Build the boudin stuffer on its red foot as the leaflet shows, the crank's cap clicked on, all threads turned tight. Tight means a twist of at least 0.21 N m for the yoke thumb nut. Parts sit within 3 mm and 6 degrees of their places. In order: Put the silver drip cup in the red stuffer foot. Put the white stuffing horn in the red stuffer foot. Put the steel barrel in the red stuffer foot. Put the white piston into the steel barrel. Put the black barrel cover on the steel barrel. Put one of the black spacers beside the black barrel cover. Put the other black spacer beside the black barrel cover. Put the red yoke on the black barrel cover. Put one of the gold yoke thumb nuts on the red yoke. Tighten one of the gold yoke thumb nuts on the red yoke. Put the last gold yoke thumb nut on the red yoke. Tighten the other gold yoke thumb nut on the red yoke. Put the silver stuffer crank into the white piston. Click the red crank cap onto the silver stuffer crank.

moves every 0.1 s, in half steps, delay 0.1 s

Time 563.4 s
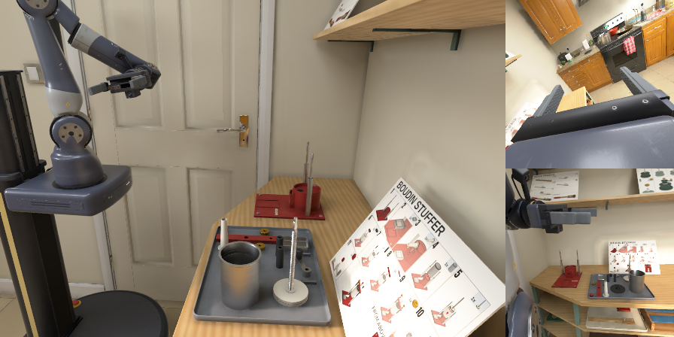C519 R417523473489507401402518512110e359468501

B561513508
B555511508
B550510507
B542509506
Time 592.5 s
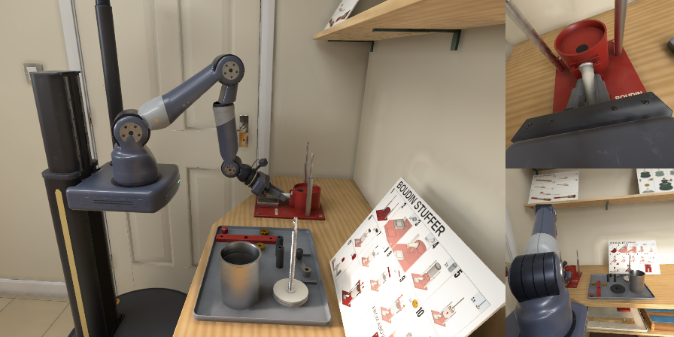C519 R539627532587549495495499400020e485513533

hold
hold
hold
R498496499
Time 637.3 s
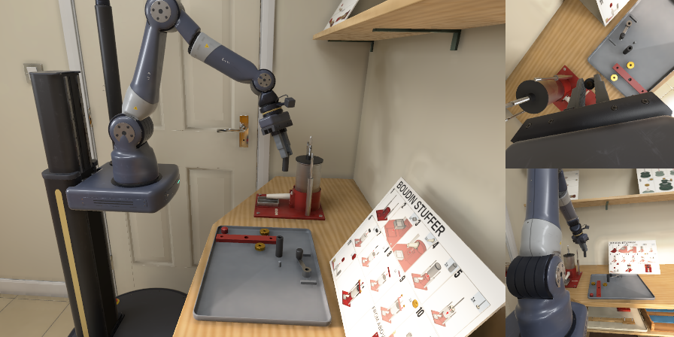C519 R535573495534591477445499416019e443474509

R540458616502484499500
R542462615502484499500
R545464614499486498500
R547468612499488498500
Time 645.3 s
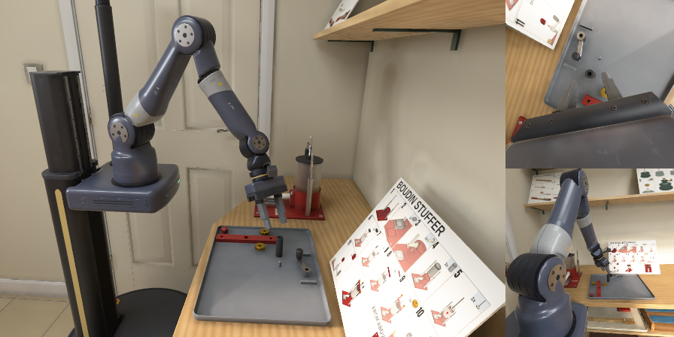C519 R524614454528588462420500440046e465490490

hold
R498498501
hold
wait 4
R501510496
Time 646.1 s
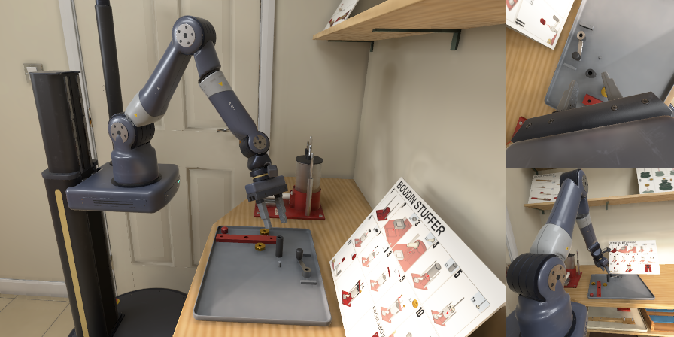C519 R525614454528588462419500441046e465490491

R504522491
R508534485
R511540480
R508534485
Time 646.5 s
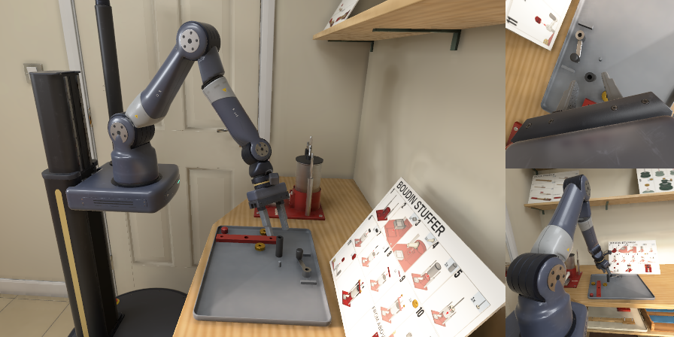C519 R526619452528588462419500441046e469493489

R506520492
R501508496
hold
hold
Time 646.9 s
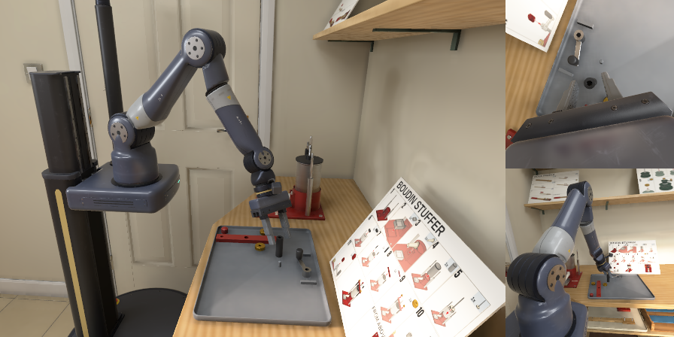C519 R527624450528588462419500441046e472498486

R500498500500498500460
R500498500500498500460
R498498501500500500460
R498500501500502500467
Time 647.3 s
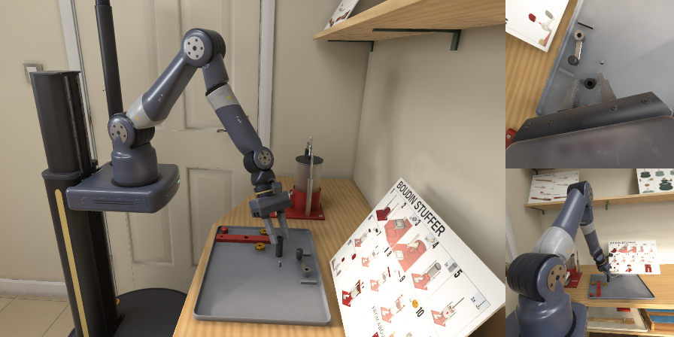C519 R528623450528588462420500440029e472497486

hold
hold
hold
hold
R498484501
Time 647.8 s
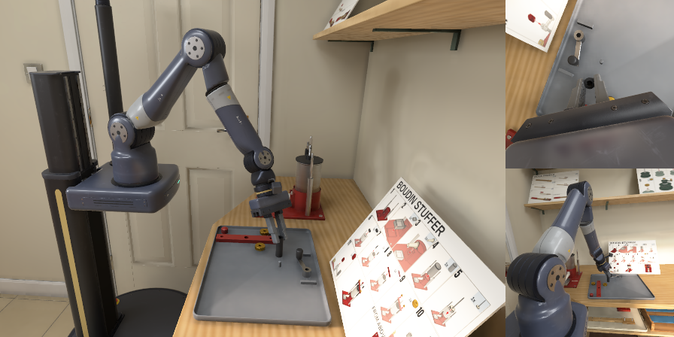C519 R528623450528588462419500441019e472498486

R500466500501500498500
R505454509507512494500
R508452521511526489500
R513454532520542480500
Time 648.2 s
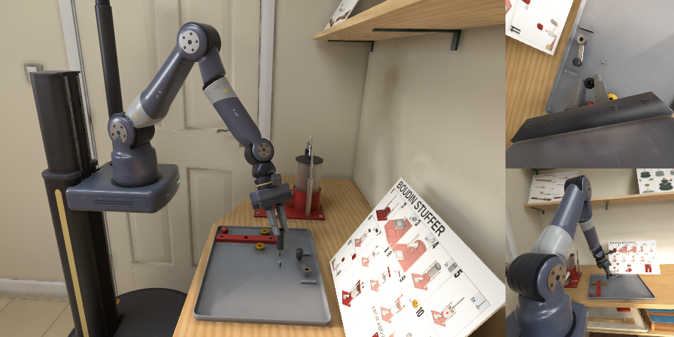C519 R528616451528589463416504446019e469494488

R516458537525552477500
R518456537530562473500
R518458535532566473500
R515460531533568475500
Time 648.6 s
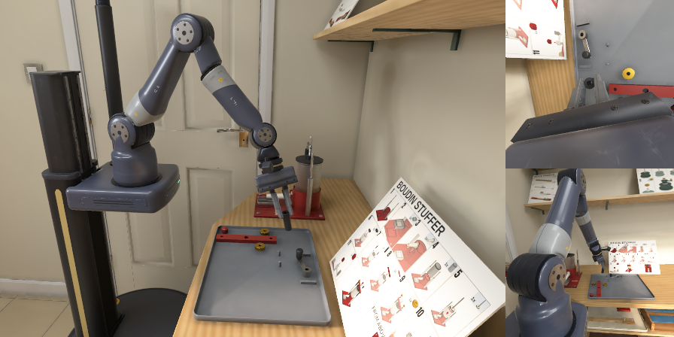C519 R532607459530590469405527487019e464488492

R515460531533570475500
R512464530533570477500
R512464528535570478500
R511466526534568480500
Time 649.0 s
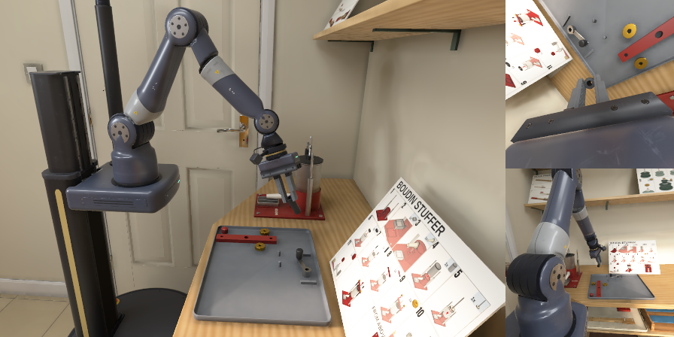C519 R535599466531592475420540544019e460484496

R513466525534570480500
R511468526535570482500
R511468524537570482500
R511468524537572484500
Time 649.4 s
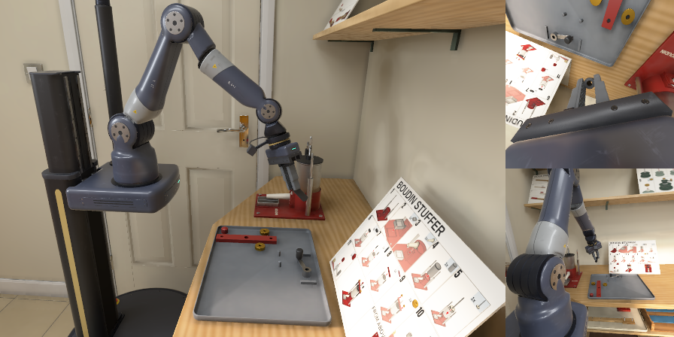C519 R538592472533593482461531587019e457482498

R511468526536570486500
R511468526536572488500
R511470524536570488500
R511470524539572490500
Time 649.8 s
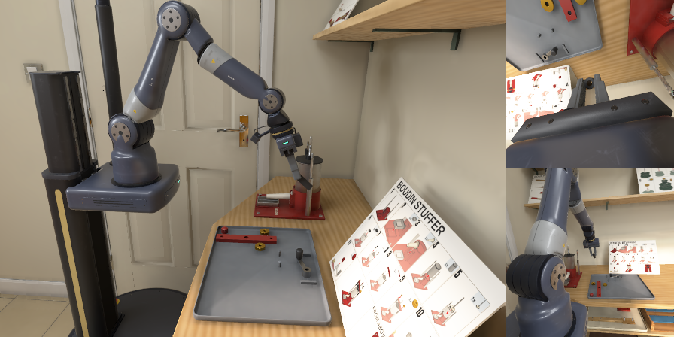C519 R540586477534593488507510599019e454480499

R511470524539570491500
R513468525539570491500
R511468526538570494500
R511468526538572496500
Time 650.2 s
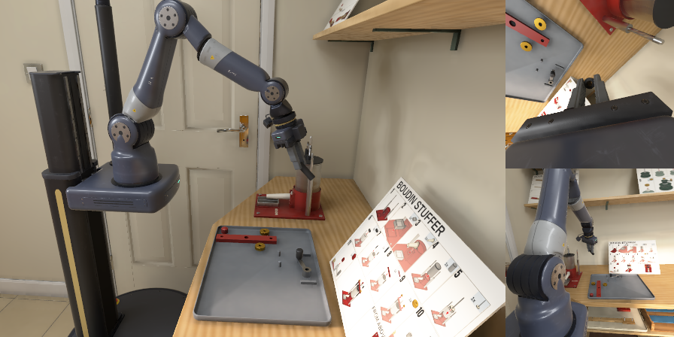C519 R543578483537593497562478575019e452479500

R512470528539570498500
R512470528539570498500
R512468528539570500500
R512468530542570501500
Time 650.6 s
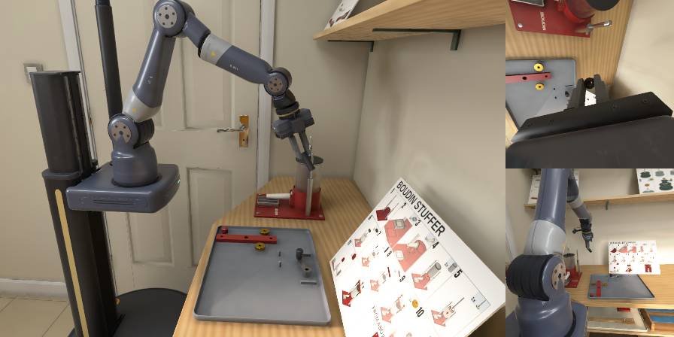C519 R546573488538593503588463531019e450478501

R515466531542570501500
R515468533540570504500
R516468537541570506500
R519470538541566506500
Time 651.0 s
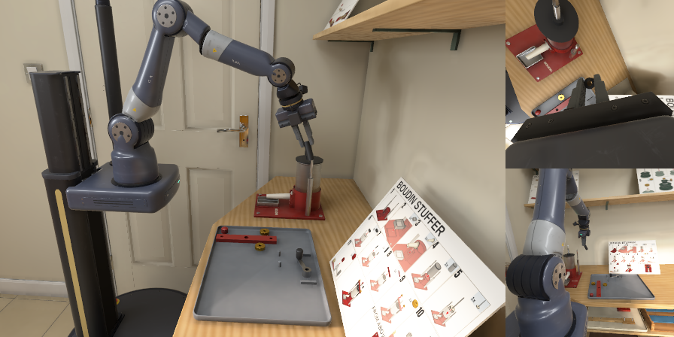C519 R550565497540591512587467464019e450477503

R519470538539562506500
R519474538535558507500
R517480541531552508500
R517490539527544507500
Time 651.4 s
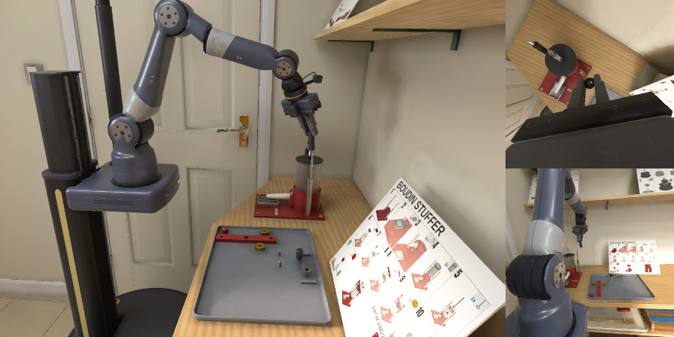C519 R554559505541589518562486423019e450478504

R518498537522536504500
R513510524515522502500
R503518512507510502500
R499516502
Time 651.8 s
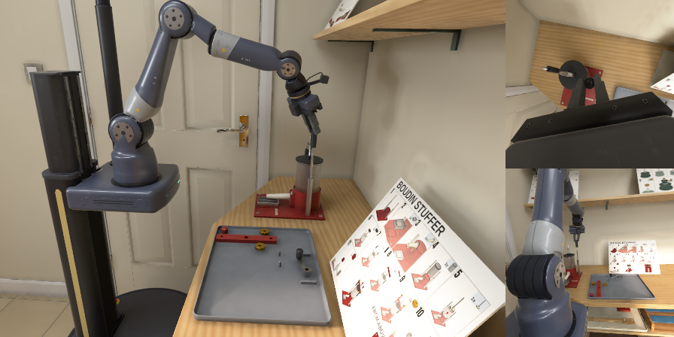C519 R557560512542588521544500410019e453479506

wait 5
R498498499
hold
hold
R498498499
hold
hold
R498506499
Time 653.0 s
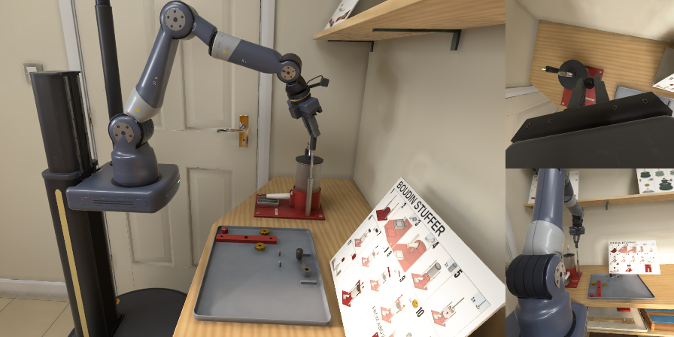C519 R557562512542588521543500410019e453479506

R498514501
R500516500
R498514501
R498512499
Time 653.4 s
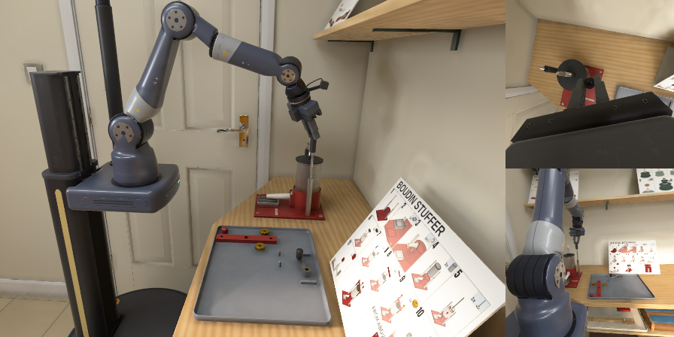C519 R557564512542588521543500410019e454480506

R498510499
hold
hold
hold
